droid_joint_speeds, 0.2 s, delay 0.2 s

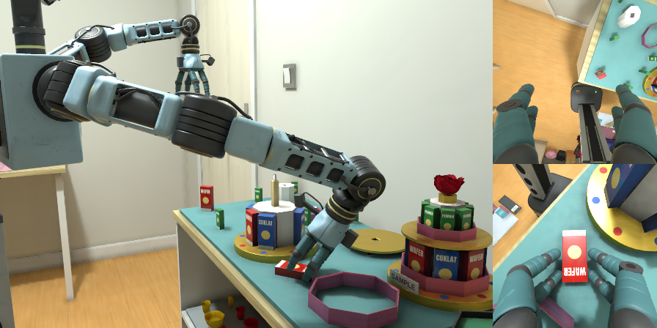R joints 63 65 -84 46 116 -91 -47, 413 -500 36, -19 46 -87, 92 39 0, 38, tips 19 -27 131, 19 26 131, -19 27 131, -19 -27 131. L joints 124 19 -116 55 -56 98 -59, 569 163 371, 0 0 -100, 0 -100 0, 112, tips 19 66 131, 19 -66 131, -19 -66 131, -19 66 131. Torso joints 665. Base. Camera -187 -1073 398, 61 77 -18, 78 -62 -2

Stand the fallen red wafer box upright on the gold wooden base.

[0.00, 0.00, 0.00, 0.00, 0.00, 0.00, 0.00, 0.80, 0.000, 0.013, -0.008, 0.000, -0.038, -0.008, 0.000, -0.047, -0.012, 0.000, 0.047, -0.011, 0.00, 0.00, 0.00, 0.00, 0.00, 0.00, 0.00, 0.00, 0.000, 0.000, 0.000, 0.000, 0.000, 0.000, 0.000, 0.000, 0.000, 0.000, 0.000, 0.000, 0.000, 0.000, 0.000, 0.00]
